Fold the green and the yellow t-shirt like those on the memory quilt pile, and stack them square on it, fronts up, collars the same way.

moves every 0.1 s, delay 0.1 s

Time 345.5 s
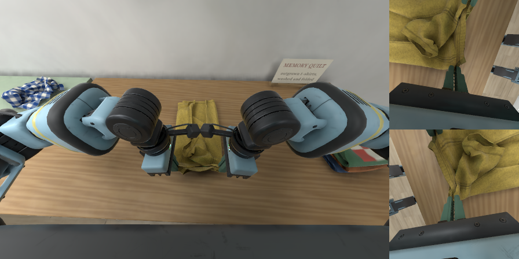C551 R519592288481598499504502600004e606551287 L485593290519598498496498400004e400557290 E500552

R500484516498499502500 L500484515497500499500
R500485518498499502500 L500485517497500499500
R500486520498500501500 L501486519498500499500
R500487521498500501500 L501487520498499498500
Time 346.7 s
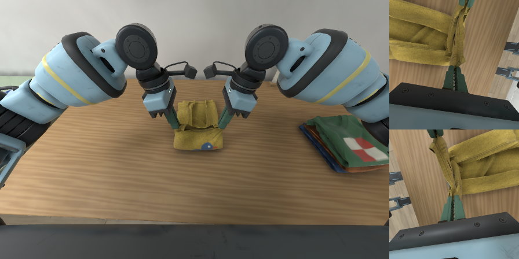C551 R519578316476596488501512599004e601545290 L485579316523596488496488401004e405549294 E500552

R500498506 L500498506
R500500502
hold
hold
hold
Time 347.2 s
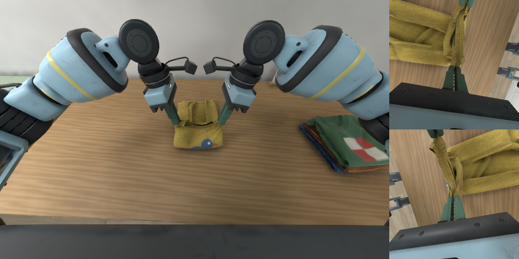C551 R519578318476596488501513599004e599545291 L485578319523596487496488401004e406549294 E500552

B504500500
B515500500
B529500500
B537500500
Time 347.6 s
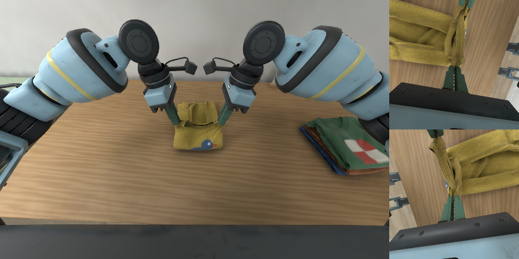C551 R519577318476596489501512599004e599545292 L485578319523596488496488401004e406549295 E500552

B534500500
B520500500
hold
hold
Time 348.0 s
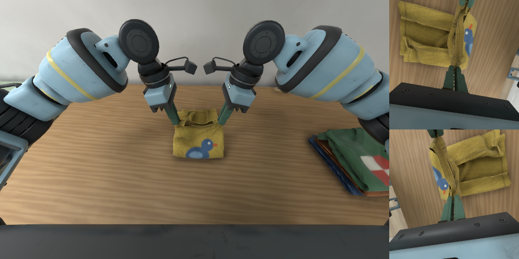C552 R519578318476596487501513599004e599544290 L485578318523596487496487401004e406549294 E500552

hold
hold
hold
hold
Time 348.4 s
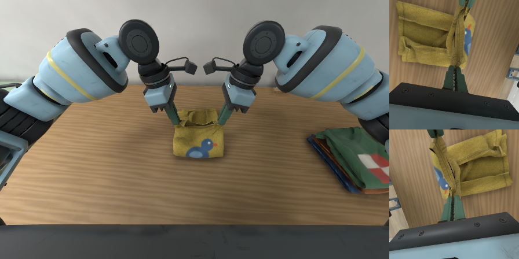C552 R519578318476596488501513599004e599545290 L485578318523596487496488401004e406549294 E500552

hold
hold
hold
R500498505497499500500 L500498503497500500500
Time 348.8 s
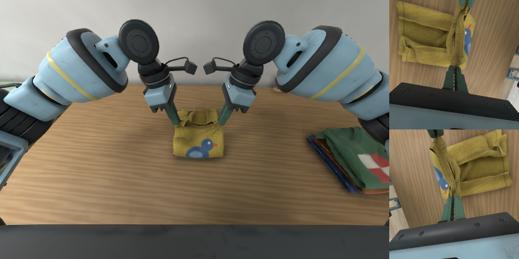C551 R519578318476596488501513599004e599545291 L485578319523596487496488401004e406549294 E500552

R500496510495498500500 L499496506495499500500
R499498516495498500500 L500498513495499500500
R500502520497499500500 L500501520497500500500
R500504523498499500500 L500504523498500500500
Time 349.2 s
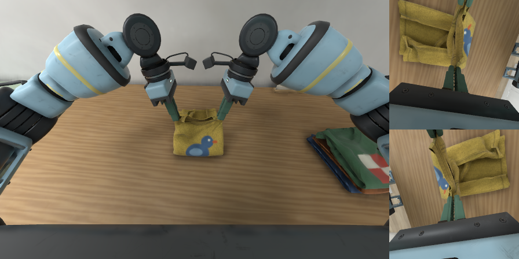C551 R519577324476595481498519598004e595544293 L485577324523595481497481402004e410548296 E500552

R500505524498499499500 L501505523498500501500
R500507523498499499500 L500506522498500501500
R500508522498500499500 L500507521498500501500
R501508521498500499500 L500508521
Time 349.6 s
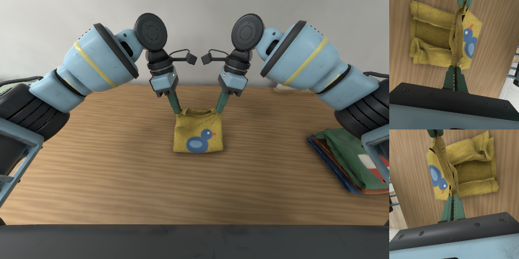C551 R519580334477595477497523597004e587545296 L485580334522595477497477403004e416548298 E500552

R500509520499499499500 L501509520499500501500
R500510519499499499500 L501510519498500501500
R500511518498500498500 L500511518498500501500
R500511517498500498500 L500511517498500502500
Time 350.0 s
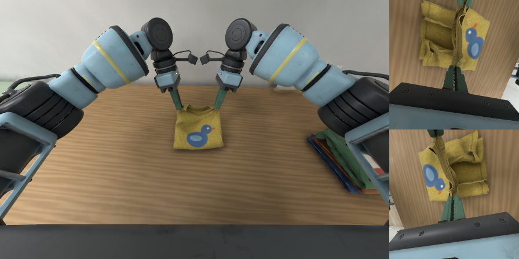C551 R519584342479594475497525597004e581545297 L485584341521594475497475403004e422548299 E500552

R500512516498499498500 L500512515498500502500
R500513514498499499500 L500513513
R500513513498499499500 L500513513499499501500
R500514511498499498500 L500514511498499502500
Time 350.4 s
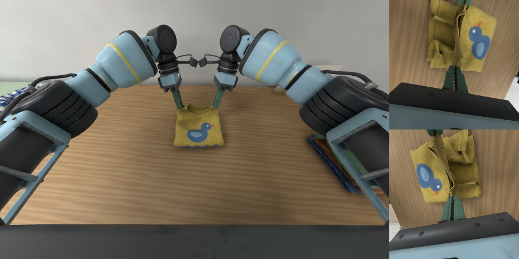C551 R519590349482594471496529596004e569545299 L485590348519594472498472404004e432547300 E500552

R500514510498499498500 L501514509498500502500
R500515508498499498500 L501515508498500502500
R500515506499499498500 L500514507498500502500
R500515505499500498500 L500514505498500502500
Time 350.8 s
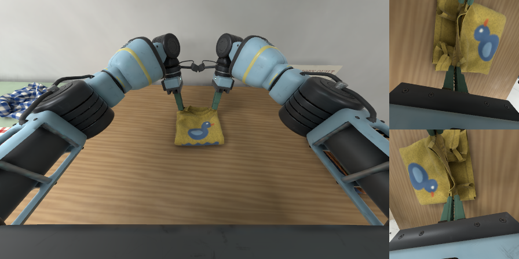C551 R519596353485593468495532595004e558546299 L485596351516593468499468405004e442547300 E500552

R500514504498500498500 L501513503
R500510502 L501511502499500501500
R499506500500499499500e478499497 L499507501
Re485499497
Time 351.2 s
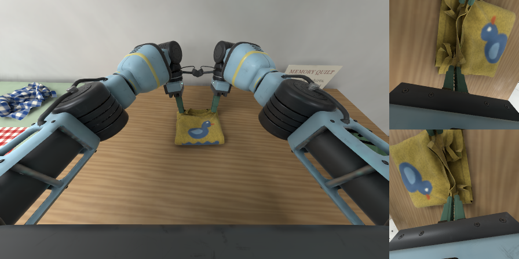C551 R519600354486593466496534594004e549546298 L485601352515593466500466406004e448548299 E500552

L500501500
R500500500500500499500
hold
hold
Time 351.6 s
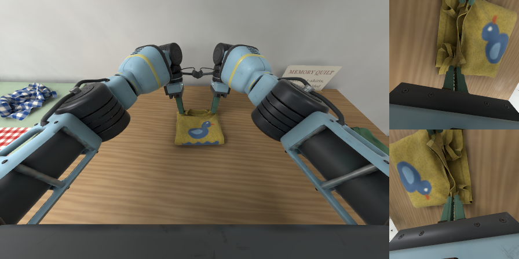C551 R519601354487593466496534594004e545546298 L485602352515593466500466406004e449548299 E500552

R500499503502500500510e517507502 L500499503503500501510
R501499506505501500522e532512504 L500498506505500501522
R501499508508501500500e531511504 L500498508507500501500
R500498510509501500512 L500497511509500500514
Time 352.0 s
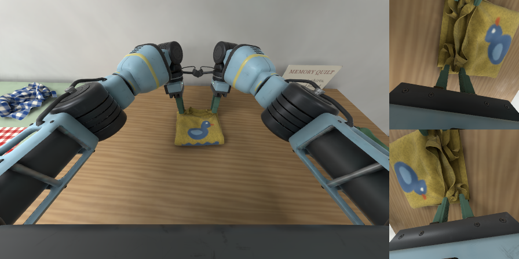C551 R519601356487595473496527596026e554549299 L485601355513595473500473404026e445548299 E500552

R499498512510501500500 L499499512510499500500
R499499514511501501508 L499499514511499500508
R500499515511500501500 L500499515512499500500
R500498516511501500500 L501498515511499500500
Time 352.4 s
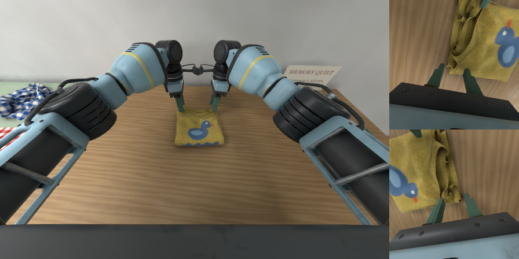C551 R519600361486598486497514599046e560551299 L485600360513598487501486401046e441548300 E500552

R500497514511501500500 L500497514510499500500
R500494512510501500500 L500494513510500500500
R501489509508500500500 L500489509509500500500
R499484506507500500500 L499484505507499500500
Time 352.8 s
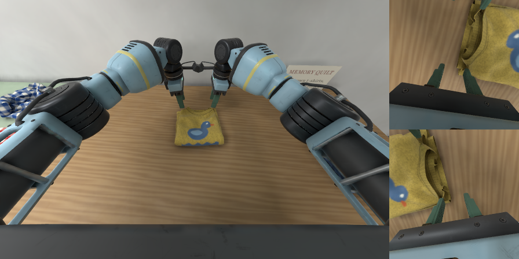C551 R519597367486599503498497600046e565551299 L485597366513599504502503400046e435548300 E500552

R501486502504503501500 L499486502504497499500
R502491499501506501500 L498491500501495499500
R503491498499509502500 L497491498499491498500
R503487497499513503500 L496487497499487498500
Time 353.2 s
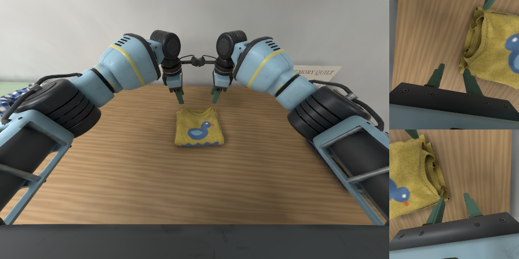C551 R520592367485599507507494600046e569550299 L484592366514599508510506401046e431547300 E500552

R504486495499516503500 L495486496499484497500
R504488494499516503500 L497488495499484497500e487495499
R504492494498516503500e512499499 L496492495498484497500
R504494494497516502500e511498498 L497494494497484497500
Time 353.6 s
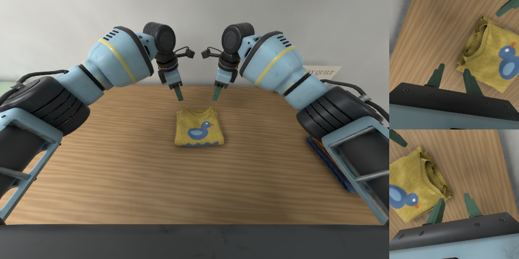C551 R521587365483598509528496596046e573551298 L483587365516598510531505405046e427545300 E500552

R503496494497516502500 L497497493496484497500
R503497493496516503500 L497497493496484498500
R503498492495516503500 L496498493495484498500
R503498492495516502500 L497498492495484497500
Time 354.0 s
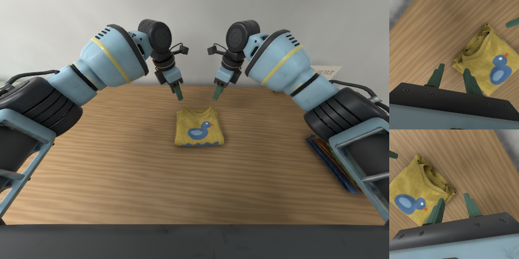C551 R523585362481598508553503585046e578551298 L481586361518598509556497417046e422546299 E500552

R503499492495516502500 L497498492495484497500
R503499492496515502500 L497498492496484498500
R502499492496515502500 L498499492496485498500
R502499492495516503500 L499499492495485497503
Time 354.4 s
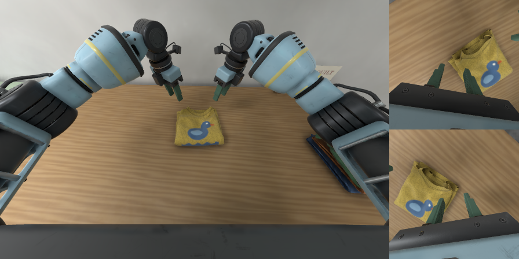C551 R524585359480598506569509572046e580553297 L480585358519598507572491431046e419547298 E500552

R501499492495516503500 L498500492495484497500
R500500493495516502500 L499500493495484498500e493500498
R499500493495516501500 L500500493495484498500
R500501493495515501500 L500500493495485499500
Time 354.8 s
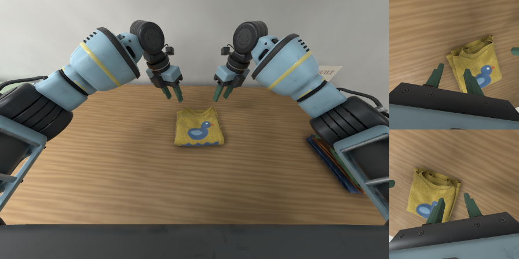C551 R524585355478597504584517552046e583555296 L479585355522597505586483451049e416548298 E500552

R500502493495515501500 L500503493495485499500
R499503494495516501500 L501503494495484499500
R498504494495516501500e502502499 L502504494494484499500
R498505494495515501500 L502505494494485499500
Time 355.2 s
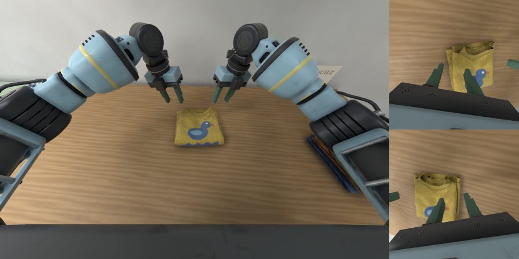C551 R524586352477597502594522526046e584557295 L480586352522597503595479478049e415550297 E500552

R498505494495515501500 L503505494495485499500
R497506495495514501500 L503505494495486499500
R497504496496511501500 L502504496496489499500
R498503497497507500500 L501503498498493499500
